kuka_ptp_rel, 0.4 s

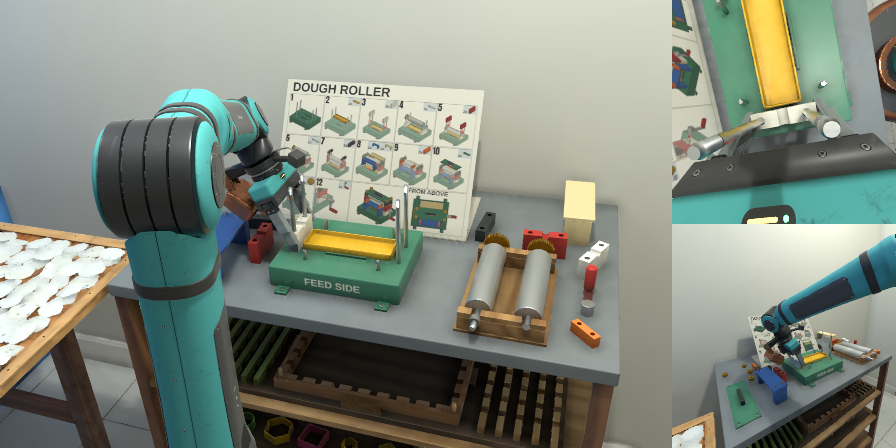R joints 1 -2 113 -25 79 -64, 582 -99 76, -15 -41 -90, -94 34 0, 79. Base. Camera -545 -185 737, 86 1 -50, -2 -100 -5

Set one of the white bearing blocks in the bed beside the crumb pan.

PTP_REL {A1 0.09, A2 0.03, A3 0.00, A4 0.02, A5 0.04, A6 -0.15}
GRIP(89.5)
